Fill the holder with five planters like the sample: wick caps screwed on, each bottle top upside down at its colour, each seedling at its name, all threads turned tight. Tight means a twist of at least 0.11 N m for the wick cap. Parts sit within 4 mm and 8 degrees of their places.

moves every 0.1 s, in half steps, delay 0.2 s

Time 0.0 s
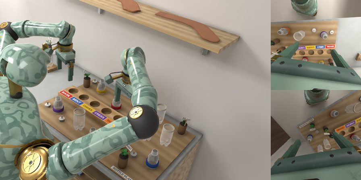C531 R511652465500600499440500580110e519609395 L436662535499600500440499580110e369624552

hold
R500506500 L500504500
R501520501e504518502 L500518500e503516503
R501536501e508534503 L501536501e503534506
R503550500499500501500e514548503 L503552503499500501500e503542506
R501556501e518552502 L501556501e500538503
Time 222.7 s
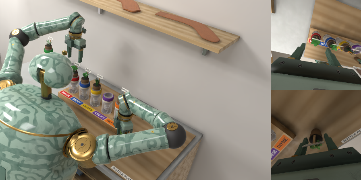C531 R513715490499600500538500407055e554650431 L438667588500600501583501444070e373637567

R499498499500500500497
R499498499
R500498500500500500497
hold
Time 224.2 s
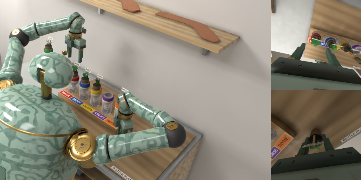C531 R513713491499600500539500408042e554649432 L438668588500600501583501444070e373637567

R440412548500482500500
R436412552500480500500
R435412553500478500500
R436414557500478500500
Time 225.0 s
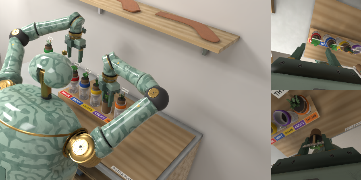C531 R490679513500600499563499422042e537629455 L438667588500600501583501444070e373637567

R512490615501478499500
R516498605501482499500
R514502583503486500500
R512502557503490500500
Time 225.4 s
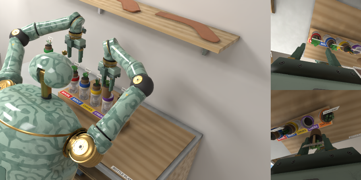C531 R489674537500600499575499434042e523626471 L438668588500600501583501444070e373637567

R510500529
hold
R503500500501500499500
R501500499
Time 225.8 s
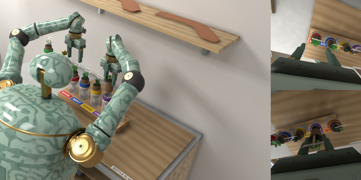C531 R491674547499600499579500438042e515629480 L438668588500600501583501444070e373637567

R500504497
R500520497
R500540497
R501554499
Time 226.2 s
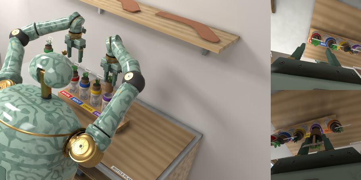C531 R491675547500600500579500439042e516629479 L438667588500600501583501444070e373637567

R501558499
R499550499
R499540499
R499522499
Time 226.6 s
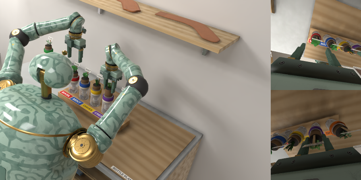C531 R491688547500600500579500439042e521635481 L438668588500600501583501444070e373637567

hold
R499500499
hold
R499500499500500500513
hold
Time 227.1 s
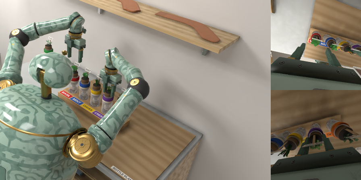C531 R491691547500600500579500438042e522637481 L438667588500600501583501444070e373637567

hold
hold
R501496499 L499498496
R501476499 L491498481
R500450497 L480498464500500500505
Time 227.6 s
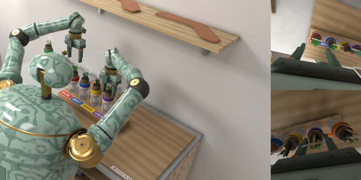C531 R491691547500600500579500439055e522637481 L438668588500600501583501444070e373637567

R499416490 L465498439
R504398475500500500508 L455498419499500499504
R516422435 L449498408
R527462395500500500508 L452498411499500501500
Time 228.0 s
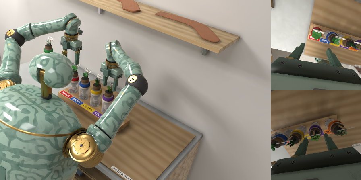C531 R492678546500600500579500439055e519632479 L433667579500600501583501444079e368637566

R535488374 L464498429
R535496368499500499507 L476500451
R531500372e560496392 L485500475
R529502379497500500503e549502394 Le501506504
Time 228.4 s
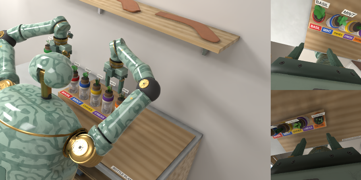C531 R498670524500600501579501438077e529625463 L424667562500600501583500444079e358640564

R524502406
R518502434
R507500466
hold
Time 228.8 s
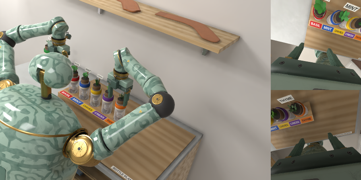C531 R503670502500600500579500438080e540625442 L423667560500600501583500444079e357641565

R500500497
R501500499500500500500
hold
R499500499
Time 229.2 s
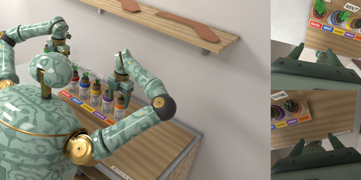C531 R504670499500600499579500439080e541626438 L423667560500600500583500444079e358641565

hold
hold
hold
hold
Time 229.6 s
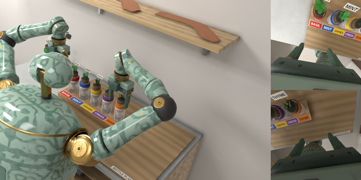C531 R504671499500600500579500439080e541626438 L423667560500600500583500444079e358641565

hold
hold
hold
hold
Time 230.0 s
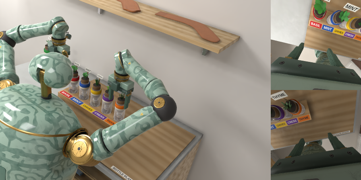C531 R504671499500600500579500439080e541626438 L423667560500600500583500444079e358641565

done
